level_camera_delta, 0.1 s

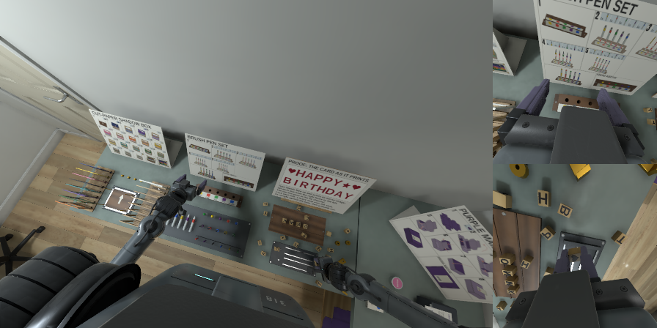R 361 938 -215, 0 100 0, 13 0 -99, 23. L -250 777 173, 18 74 65, 96 0 -26, 94. Base. Camera 1006, 0 95 31, 100 0 0

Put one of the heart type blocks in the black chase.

R496501503500512500492 L500500500
